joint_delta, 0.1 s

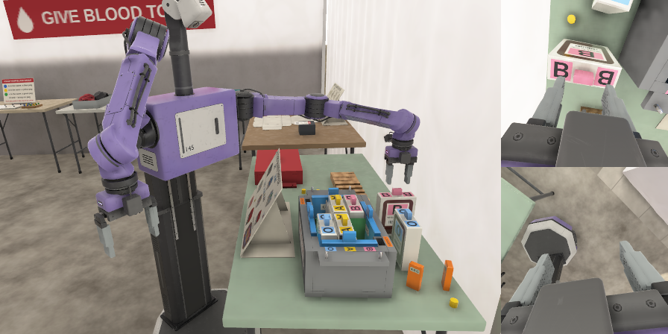R joints 157 -14 -37 124 48 -58 -39, 374 -406 323, 0 0 -100, 0 -100 0, 94. L joints 84 52 91 52 -59 -103 -16, 606 481 221, 0 0 -100, -75 -66 0, 54. Torso joints 781. Base. Camera 1016 -671 724, -66 66 -36, 72 69 -5

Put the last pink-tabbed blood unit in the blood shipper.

R500500500499500500501500 L478490493482488538475500 B500500500
